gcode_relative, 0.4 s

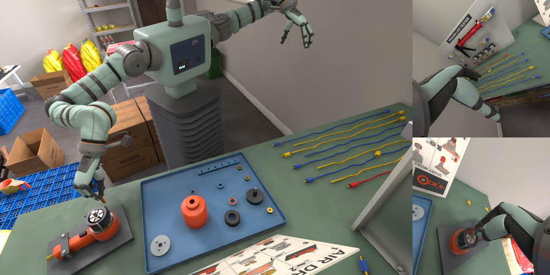R 395 -576 180, 4 -7 -100, 45 -89 8, 0, tips 13 33 104, 14 43 105, 5 38 53. L 455 233 362, 0 0 -100, -100 0 0, 81, tips 13 10 103, 18 -89 104, 3 -90 105. Base. Camera 846 -544 609, -61 47 -64, 67 73 -10

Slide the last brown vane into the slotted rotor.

T1 G91 G1 X-3.3 Y-29.0 Z-26.1 A-0.4 B-0.1 C-11.2 S0.0
T2 G91 G1 X0.2 Y-0.4 Z0.0
